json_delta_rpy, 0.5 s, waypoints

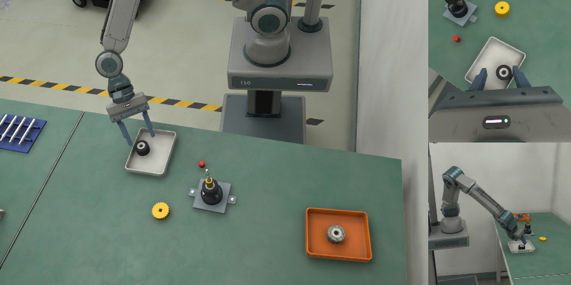R 463 -353 866, 52 29 -81, 49 -87 0, 58. Camera 994 -3 1702, -53 -13 -84, -11 99 -8

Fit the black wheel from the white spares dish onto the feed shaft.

{"arm": {"position": {"x": 9.1, "y": -6.6, "z": -8.8}, "rotation": {"roll": 0.0, "pitch": 0.0, "yaw": 32.2}}}
